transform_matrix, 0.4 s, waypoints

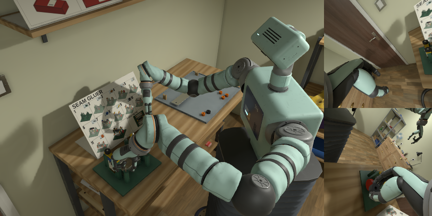R 486 -234 203, -1 0 -100, 7 100 0, 18, tips 13 24 104, 20 54 105, 6 55 105. L 558 232 347, 0 0 -100, -100 0 0, 21, tips 13 -16 104, 13 -62 105, 5 -37 62. Base. Camera 463 763 992, -3 -79 -61, -100 4 0
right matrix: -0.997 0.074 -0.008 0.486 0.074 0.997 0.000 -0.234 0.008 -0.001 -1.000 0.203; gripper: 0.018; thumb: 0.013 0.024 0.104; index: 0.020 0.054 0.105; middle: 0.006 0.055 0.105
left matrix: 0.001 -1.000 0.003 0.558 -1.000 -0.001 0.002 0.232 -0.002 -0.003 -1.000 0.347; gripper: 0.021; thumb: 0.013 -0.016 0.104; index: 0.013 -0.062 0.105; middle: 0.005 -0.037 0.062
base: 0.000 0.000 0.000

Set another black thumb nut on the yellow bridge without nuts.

right matrix: -0.996 -0.090 -0.004 0.544 -0.090 0.996 0.005 -0.160 0.004 0.005 -1.000 0.201; gripper: 0.003; thumb: 0.016 0.040 0.099; index: 0.019 0.046 0.102; middle: 0.005 0.047 0.102
left matrix: 0.001 -1.000 0.003 0.558 -1.000 -0.001 0.000 0.233 0.000 -0.003 -1.000 0.347
